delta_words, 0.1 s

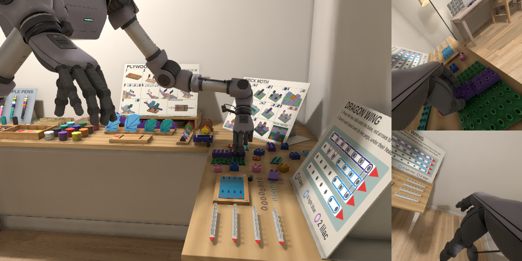R -198 107 551, 0 100 0, 88 0 -48, 96, tips 15 -12 123, 26 105 124, 5 106 125, -16 106 122, -40 102 103. L 161 381 1187, -1 100 -4, 16 4 99, 25, tips 15 -26 124, 22 -67 125, 5 -66 125, -12 -43 56, -28 -40 51. Base. Camera 414, 0 25 97, 100 1 0

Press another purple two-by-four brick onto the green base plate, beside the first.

Rt500500500i500500500m500500500r500500500 L down 1 away 2 tipaway 0 close 15t505463484i498520493m500519492r500500500l500500500 B500500500
